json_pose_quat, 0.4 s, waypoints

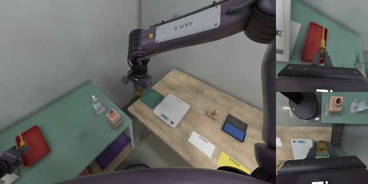R 495 -39 211, 0 0 -100, 66 75 0, 36. L 283 533 72, 64 21 -74, 66 -63 40, 13. Base. Camera 130 -3 647, 64 -5 -77, -8 -100 0
{"right": {"position": [0.495, -0.039, 0.211], "rotation": [0.001, 0.350, 0.937, -0.001], "gripper": 0.036}, "left": {"position": [0.283, 0.533, 0.072], "rotation": [0.056, 0.831, 0.424, 0.357], "gripper": 0.013}, "base": [0.000, 0.000, 0.000]}

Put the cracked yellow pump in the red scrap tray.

{"right": {"position": [0.495, -0.039, 0.210], "gripper": 0.000}, "left": {"position": [0.288, 0.537, 0.056], "rotation": [0.053, 0.833, 0.418, 0.359], "gripper": 0.000}}
